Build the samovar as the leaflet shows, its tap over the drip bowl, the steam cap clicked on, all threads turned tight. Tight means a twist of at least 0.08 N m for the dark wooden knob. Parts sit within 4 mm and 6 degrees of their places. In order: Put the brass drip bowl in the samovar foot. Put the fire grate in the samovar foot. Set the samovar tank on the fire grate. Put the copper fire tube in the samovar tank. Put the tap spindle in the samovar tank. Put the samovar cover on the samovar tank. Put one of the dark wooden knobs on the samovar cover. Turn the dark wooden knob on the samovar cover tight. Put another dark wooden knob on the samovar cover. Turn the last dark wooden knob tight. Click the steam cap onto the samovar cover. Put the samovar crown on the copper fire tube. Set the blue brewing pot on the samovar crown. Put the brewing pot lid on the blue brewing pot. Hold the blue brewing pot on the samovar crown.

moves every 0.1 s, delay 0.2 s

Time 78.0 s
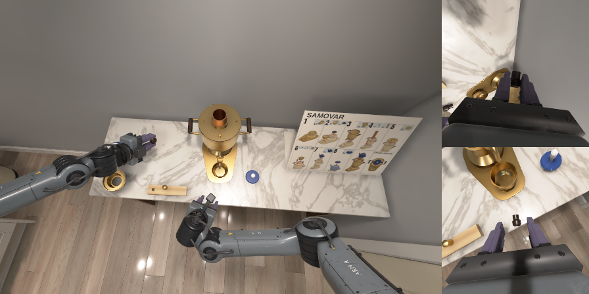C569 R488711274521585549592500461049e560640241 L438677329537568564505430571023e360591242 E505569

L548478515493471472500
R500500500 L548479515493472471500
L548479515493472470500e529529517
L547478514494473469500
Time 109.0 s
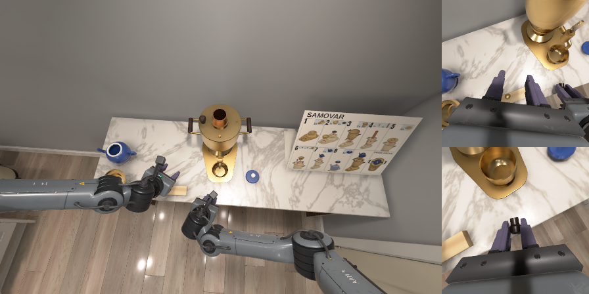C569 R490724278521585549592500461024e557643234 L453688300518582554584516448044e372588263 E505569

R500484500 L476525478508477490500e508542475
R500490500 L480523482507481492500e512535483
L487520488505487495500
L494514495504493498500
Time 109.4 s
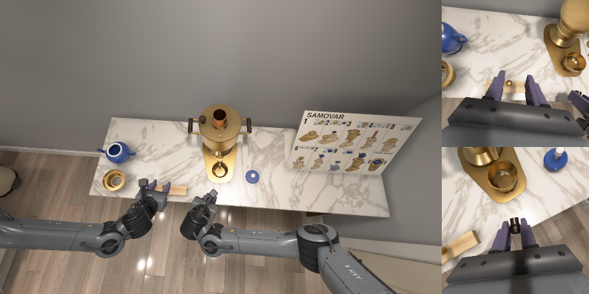C569 R490715279521585549592500461024e560641238 L442700289507574567599504486044e371605251 E505569

R500499500 L498509499502498499500
L500505500
hold
L501501500
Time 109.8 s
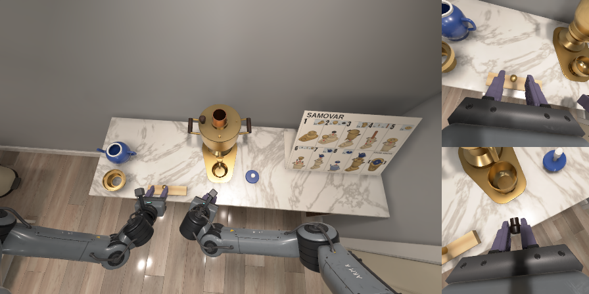C569 R490715278521585549592500461024e560641239 L439706287503571570600500495044e375612248 E505569

hold
hold
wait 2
Re504499503 L500500500
Re507497506
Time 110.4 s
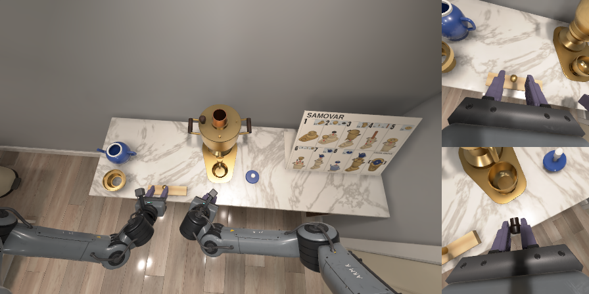C569 R490715279521585549592500461024e560641239 L439706287503571571600500495044e375613248 E505569

R500500501
Re506497504
hold
Re504497505
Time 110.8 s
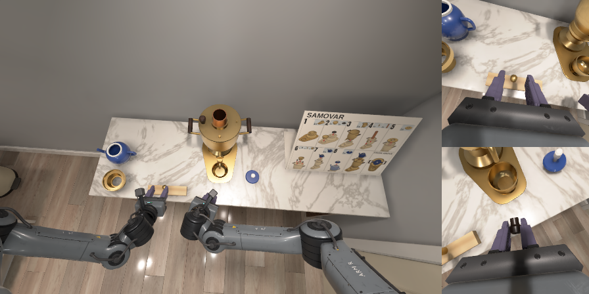C569 R490715279521585549592500461024e562640240 L439706287503571571600500495044e375613248 E505569

hold
Re501497505
hold
Re497497505
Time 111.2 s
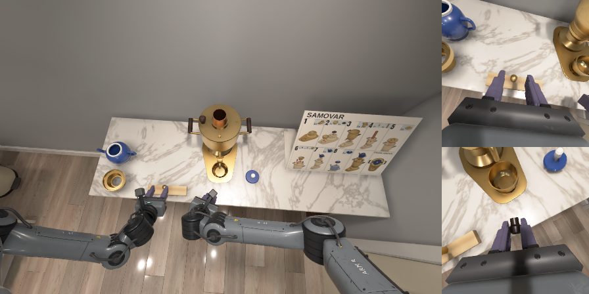C569 R490715279521585549592500461024e563639242 L439706287503571571600500495044e375613248 E505569

hold
Re494497505
Re492497506
R500498502499501502500e494497506
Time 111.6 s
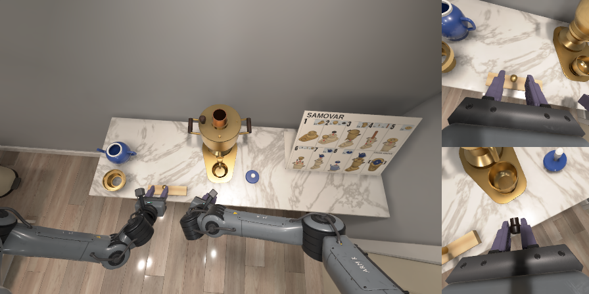C569 R490715279521585549592500461024e562638244 L439706287503571571600500495044e375613248 E505569

R505490509498508509500
R510480517498515517500
R515472523498521523500
R516466528498525527500
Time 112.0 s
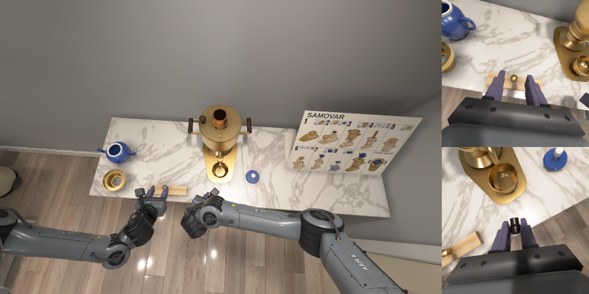C569 R490713280518586547590505456024e563637246 L439706287503571570600500495044e375613248 E505569

R515464530498526529500
R515464530498525529500
R515463530498525529500
R515462531498526529500
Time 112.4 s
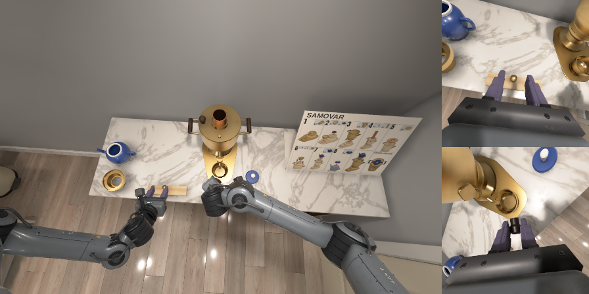C569 R497699291498591541561533428024e578639237 L439706287503571570600500495044e375613248 E505569

R515462532498526529500
R515462531497526528500e484510478
R515463529497525527500e484507487
R514465527498523525500e483505490
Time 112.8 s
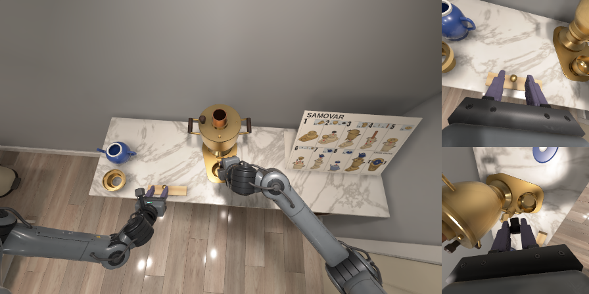C569 R504683305474586543511547412024e578645221 L439706287503571570600500495044e375613248 E505569

R511470522498519521500e483504493
R508475520498517518500e484503496
R507477529498519521500e483503499
R507478539498523526500e480503501
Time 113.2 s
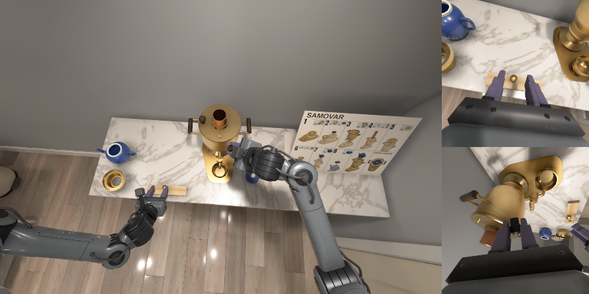C569 R510668316460576552464539415024e571648216 L439706287503571570600500495044e375613248 E505569

R507483545498525527500e478502503
R506490546498524526500e477500504
R504500535499517519500
R503508520500510510500
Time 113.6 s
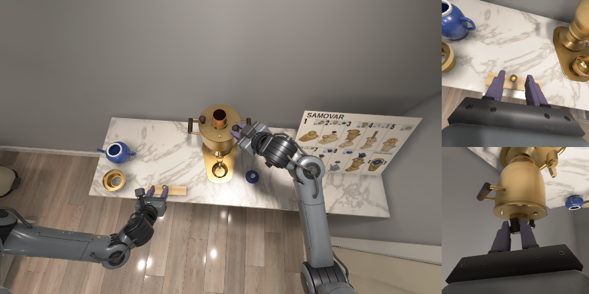C569 R513659332454562564428515433024e562648218 L439706287503571570600500495044e375613248 E505569

R502509508500505504500
R500507502
hold
R500502500
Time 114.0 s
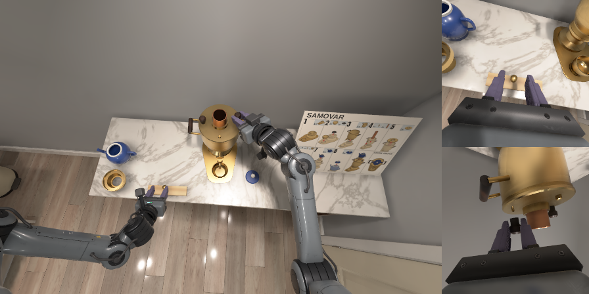C569 R515661342454553571415499447024e557648219 L439706287503571570600500495044e375613248 E505569

hold
hold
hold
hold
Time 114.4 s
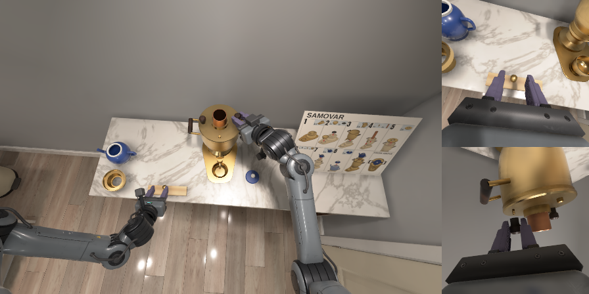C569 R515662342455553571415499447024e557648218 L439706287503571570600500495044e375613248 E505569

hold
R500501499501500501500
R500503498
R500506498
R500508499
R500508500
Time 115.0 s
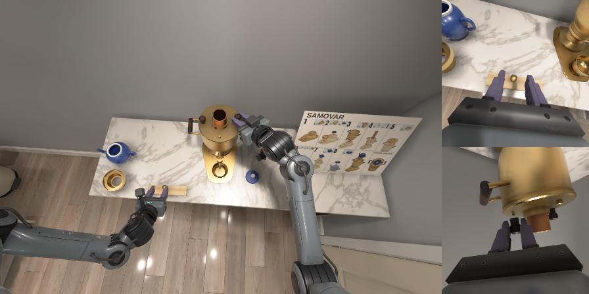C569 R515663342454552572415499447024e557648217 L439706287503571570600500495044e375613248 E505569

R500507500
R500505499
hold
hold
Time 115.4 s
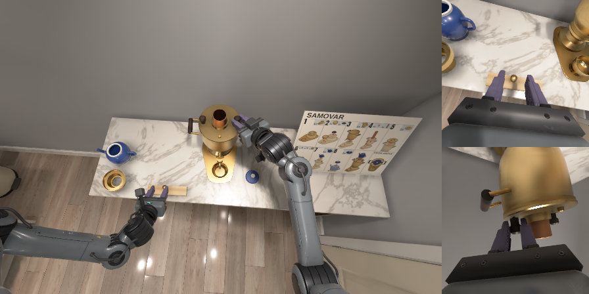C569 R515666342454552572415499447024e557648217 L439706287503571571600500495044e375613248 E505569

hold
R500502499500500500510
R500502499500500500508
hold
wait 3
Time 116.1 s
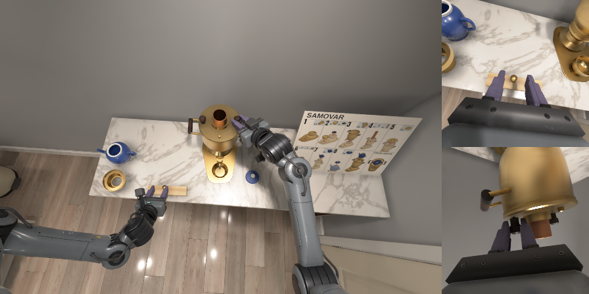C569 R515666342454552572415499447029e558649216 L439706287503571571600500495044e375613248 E505569

R500499501e509500503
Re526498507
Re539495510
Re542492512
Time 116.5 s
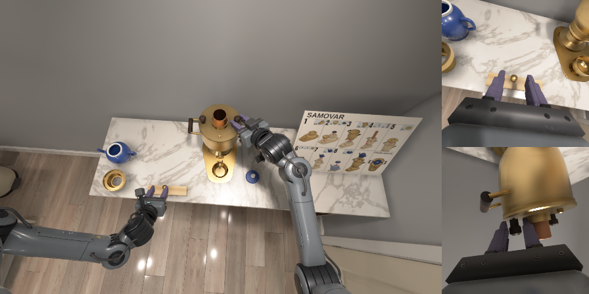C569 R514666342454552572415499447032e559648217 L439706287503571570600500495044e375613248 E505569

R500499500e540490514
Re539487516
Re537484517
Re534482518
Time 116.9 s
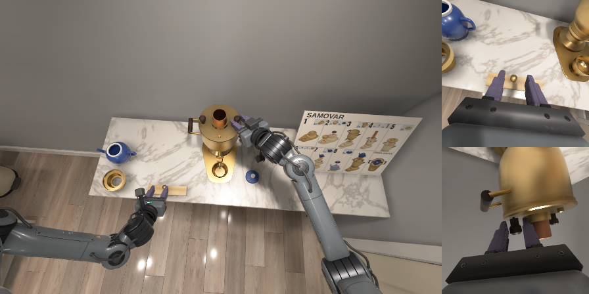C569 R514666342454552572415499447032e576645221 L439706287503571570600500495044e375613248 E505569

Re531481519
Re528480519
Re526478520
Re523476521
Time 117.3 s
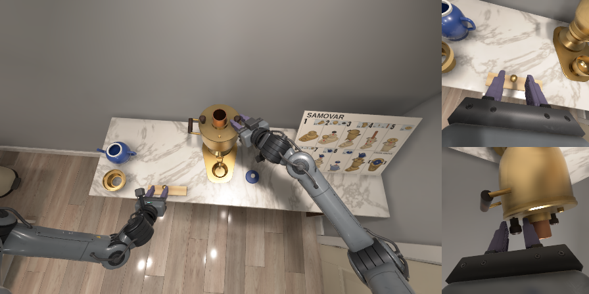C569 R515666342454552572415499447032e592638229 L439706287503571571600500495044e375613248 E505569

R500500500e520476521
Re518476521
Re515475520
Re513474520
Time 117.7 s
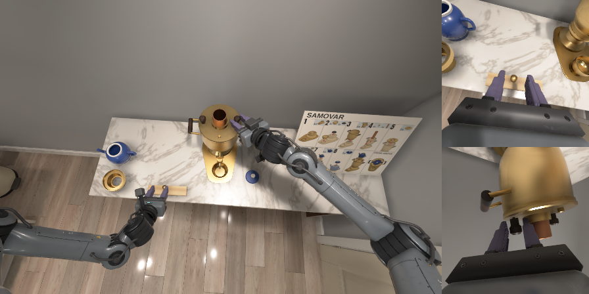C569 R515666342454552572415499447032e602628237 L439706287503571571600500495044e375613248 E505569

R500500500e511474520
Re508475520
Re506474520
Re504474520
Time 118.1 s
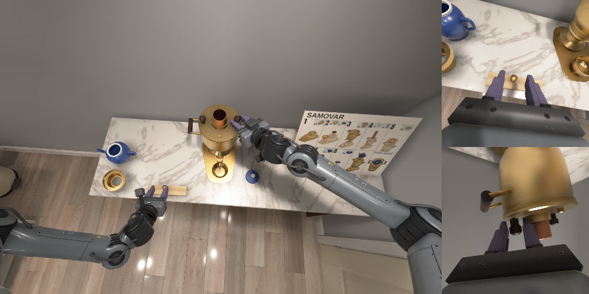C569 R515666342454552572415499447032e608617246 L439706287503571571600500495044e375613248 E505569

Re502474519
Re500474519
Re498473520
Re496473520
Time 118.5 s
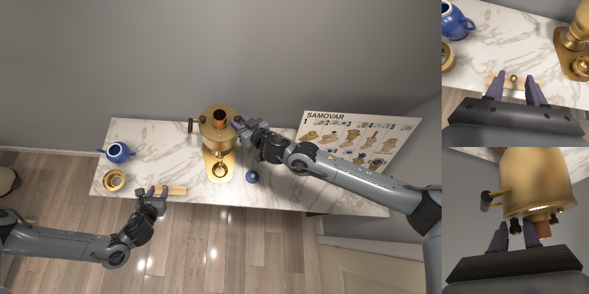C569 R515666342454552572415499447032e610605255 L439706287503571571600500495044e375613248 E505569

R499501500494500496500e493472520
R498502501485500490500
R498501502477499485500e475466530
R499501500472499482500e459454539
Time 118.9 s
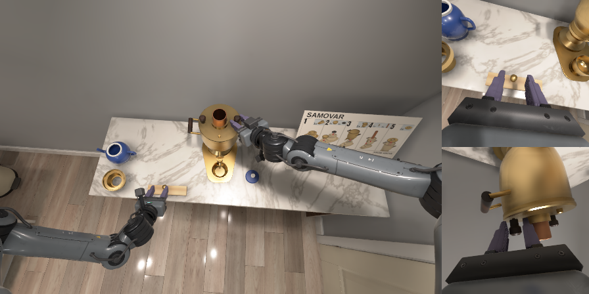C569 R514666341457558568415499447032e609593263 L439706287503571570600500495044e375613248 E505569

R502499500470500480500e445454539
R503499500469501479500
R502498498468501479500e421474527
R500497496473500483500e424477517
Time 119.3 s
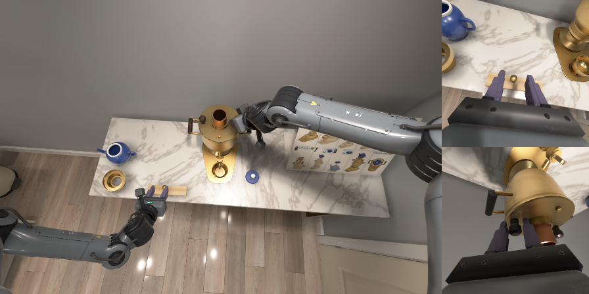C569 R515667342476589538416500446032e593577278 L439706287503571571600500495044e375613248 E505569

R499495497481500487500
R500497498488500492500
R499499498493500496500
R500500499497500498500
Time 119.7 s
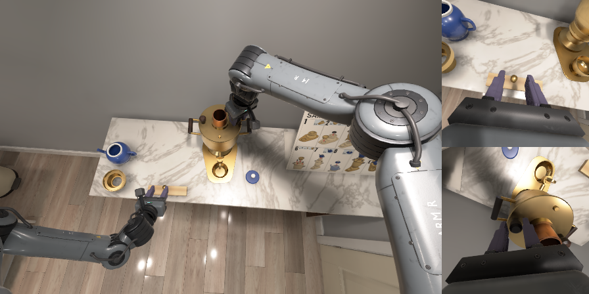C569 R515665341497600505415500447032e563568286 L439706287503571571600500495044e375613248 E505569

R500500499499500499500
R500501499499500499500
hold
hold
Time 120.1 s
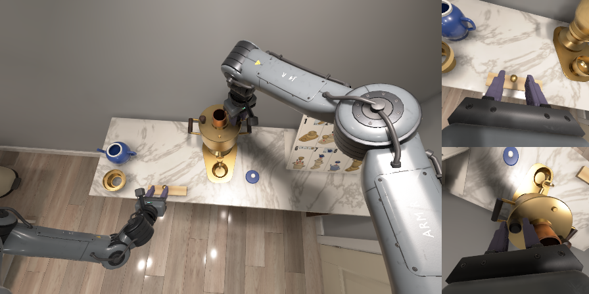C569 R515665341500600500415500447032e557568286 L439706287503571570600500495044e375613248 E505569

hold
R500499501501477500500
R499498501501454501500
R499498501500447501500
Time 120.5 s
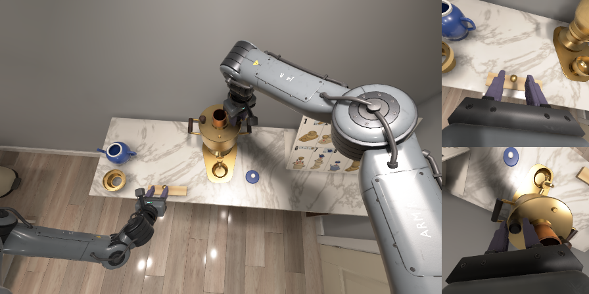C569 R515665341501600500418500443032e556569286 L439706287503571570600500495044e375613248 E505569

R500499501500446500500e495484501
R500500500500445500500
R501500500500446500500e499495500
R500500500500446500500e500500501
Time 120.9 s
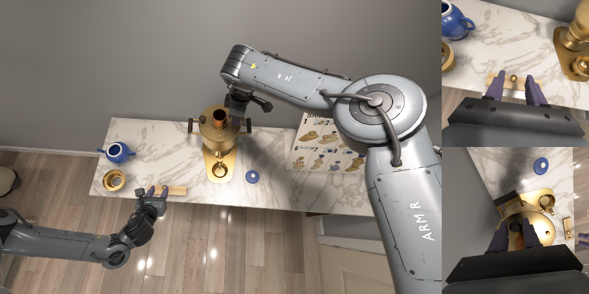C569 R515665341500600500485500401032e555563286 L439706287503571570600500495044e375613248 E505569

R500500500500446500500e499499500
R499500500501445500500e500499499
R500500499501446500500e502500499
R500500500500446500500e501502501
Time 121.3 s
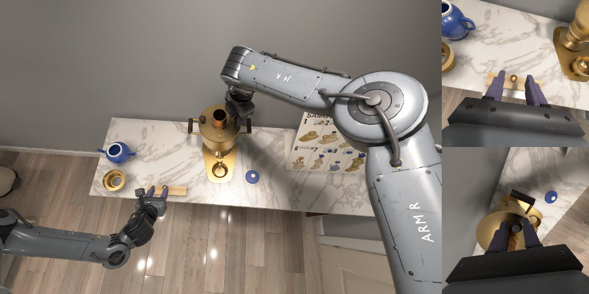C569 R515665341500600500563500422032e554561286 L439706287503571570600500495044e375613248 E505569

R500500501500446500500e498499500
R500500500500446500500e500499501
R500500500500445500500e501503501
R500500500500445500500e501502501
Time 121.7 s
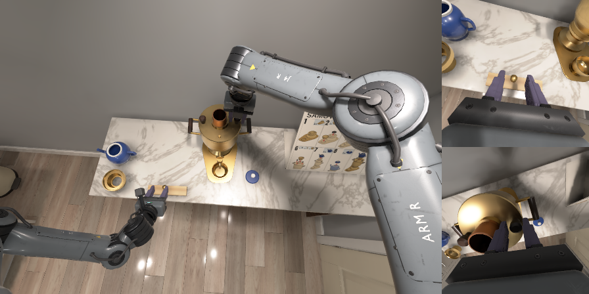C569 R515665341500600500598500483032e554561286 L439706287503571571600500495044e375613248 E505569

R500500500501449500468
R500500500501469500500e501497500
R500500500500489500500
R500500500
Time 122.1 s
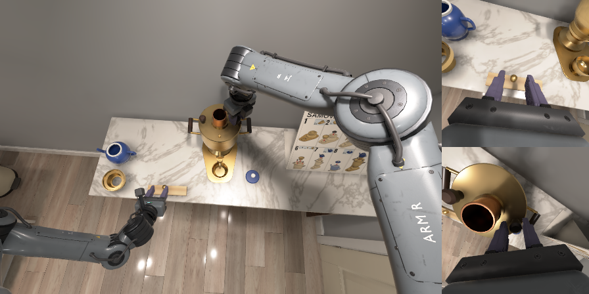C569 R515664341500600501577500564032e554560286 L439706287503571570600500495044e375613248 E505569

hold
hold
R500500500500504500500
R500500500500523500500
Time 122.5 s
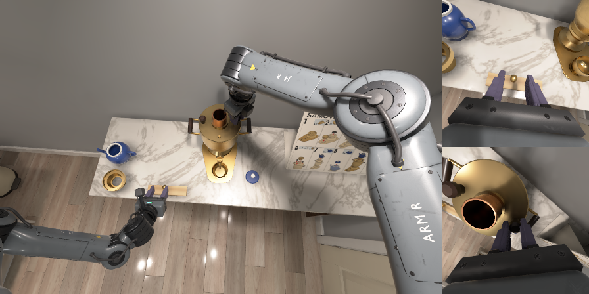C569 R515665341500600500574500567023e554561286 L439706287503571571600500495044e375613248 E505569

R500500500500544500500
R500500500500553500500
R500500500500554500500
R500500500500554500500
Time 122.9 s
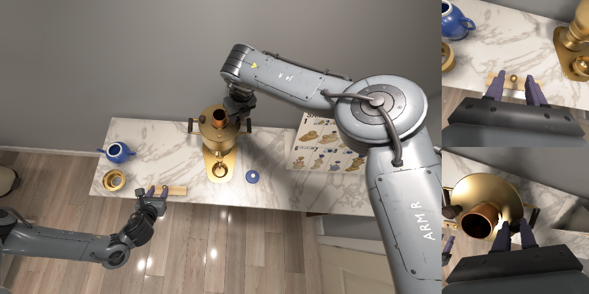C569 R515665341500600500596500528023e555564286 L439706287503571570600500495044e375613248 E505569

R500500500500554500500
R500500500500554501500e502507501
R500500500500554501500e502502501
R500500501500555500500e499502500
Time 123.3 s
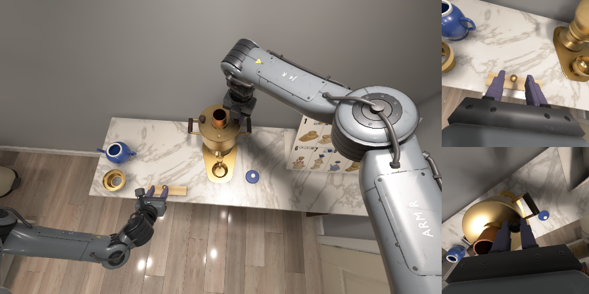C569 R515665341500600500586500449023e557570286 L439706287503571570600500495044e375613248 E505569

R500500501500554500500e499501500
R499500500500554501500e501498501
R499500500500555501500
R500500500500555500500e500500499
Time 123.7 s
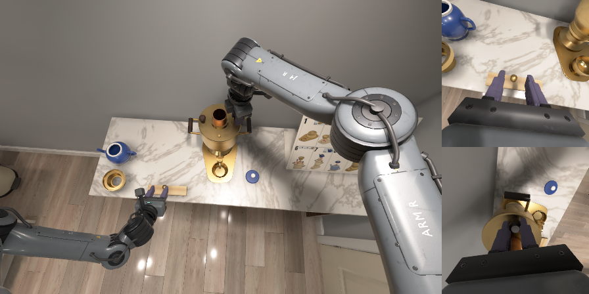C569 R515665341500600500521500402023e557570286 L439706287503571570600500495044e375613248 E505569

R500500500500554500500e500498499
R500500500500554500500e500499499
R500500500500555500500e500501499
R500500500500554500500e500500499
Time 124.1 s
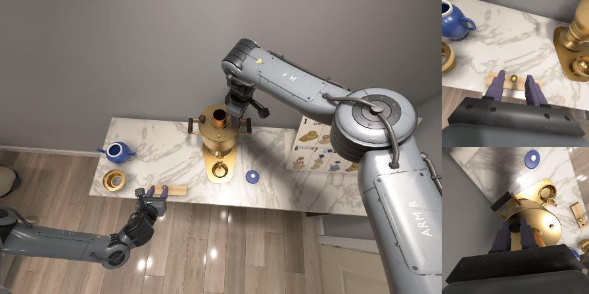C569 R515665341500600500442500419023e557571286 L439706287503571571600500495044e375613248 E505569

R500500500500554501500e501499501
R500500500500554501500
R500500500500551501500e502506501
R500500500500532500500
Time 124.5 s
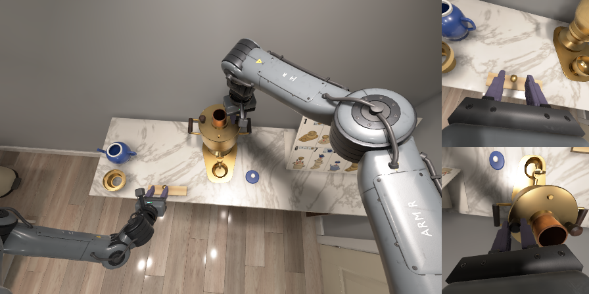C569 R515665341500600500401500488023e557571286 L439707287503571571600500495044e375613248 E505569

R500500500500511500500
hold
hold
R500500501500500500510
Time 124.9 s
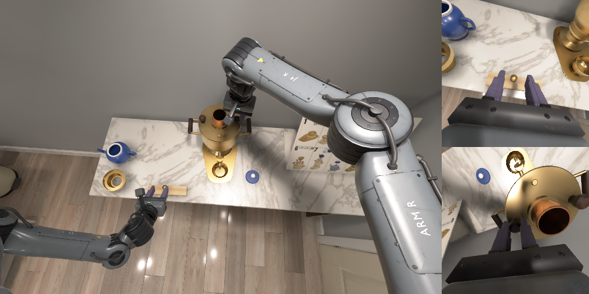C569 R515665341500600500404500526023e557573286 L439707287503571570600500495044e375613248 E505569

R500500501500500500509
R500500500
hold
hold
hold
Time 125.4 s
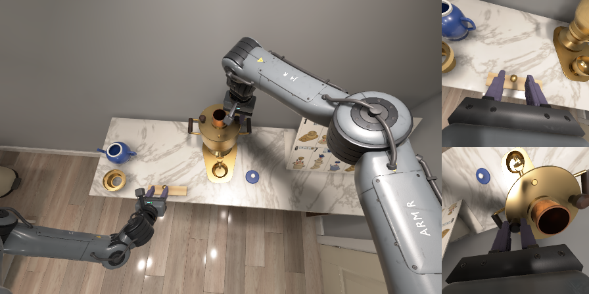C569 R515665341500600500404500526023e557573286 L439707287503571570600500495044e375613248 E505569

R500500500500487500500
R500500500500465500500
R500500500500450500500
R500500500500445500500e498487501
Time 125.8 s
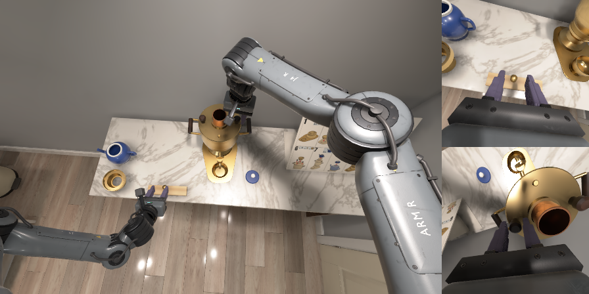C569 R515665341500600500402500519032e557572286 L439707287503571570600500495044e375613248 E505569

R500499500500444500500
R500499500500444500500
R500500500500444500500e495484500
R500500500500444500500
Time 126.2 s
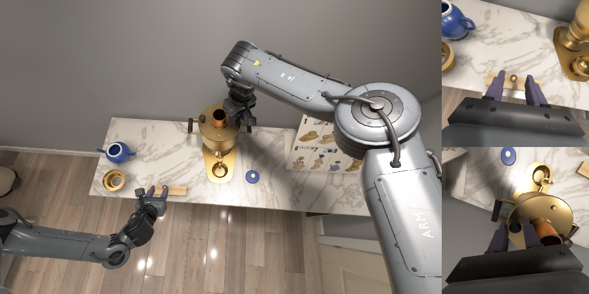C569 R515665341500600500418500442032e556567286 L439706287503571570600500495044e375613248 E505569

R500500500500445500500e497493500
R500500500500445500500e499499500
R500500500501444500500e501500499
R500500500501444500500e501500499
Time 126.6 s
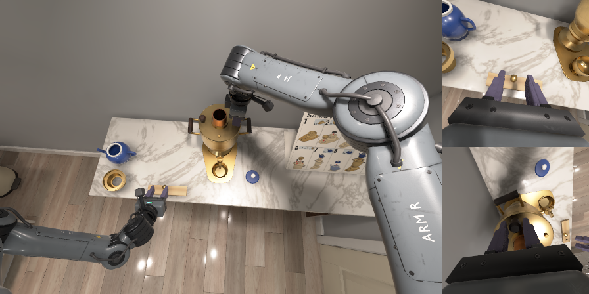C569 R515665341500600500490500401032e554562286 L439706287503571571600500495044e375613248 E505569

R501500500500444499500e499500501
R500500500500444499500e498500501
R500500500500444500500e500500500
R500501500500444500500e501501501
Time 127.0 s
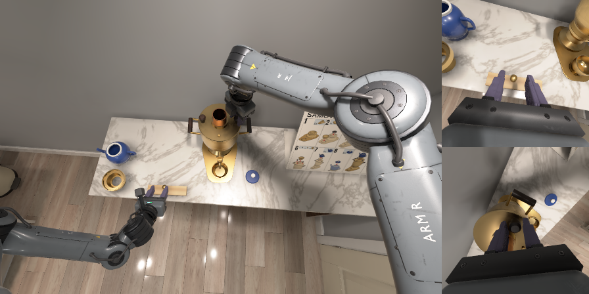C569 R515664341500600500568500426032e554561286 L439706287503571570600500495044e375613248 E505569

R500500500500444500500e500499501
R499500500500445500500e499499500
R500500500500444500500e501500501
R501500500500444500500e500498500
